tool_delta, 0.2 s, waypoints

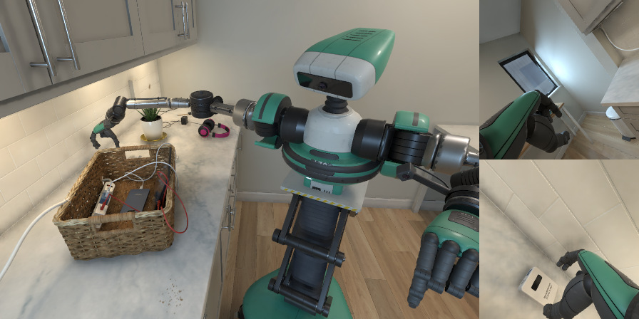R -584 506 1078, -1 98 19, -100 -2 4, 75, tips 15 2 124, 24 92 125, 6 92 125, -10 40 66, -22 39 59. L 243 330 235, -40 82 -41, 58 57 58, 17, tips 15 -24 125, 15 -69 125, 6 -44 74, -10 -40 66, -22 -39 59. Base. Camera 1494, 0 47 88, 100 -1 0

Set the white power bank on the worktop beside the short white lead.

R501501500500500500501t500500500i500500500m500500500r500500500l500500500 L500500500500500500501t500500500i500500500m500500500r500500500l500500500 B500500500
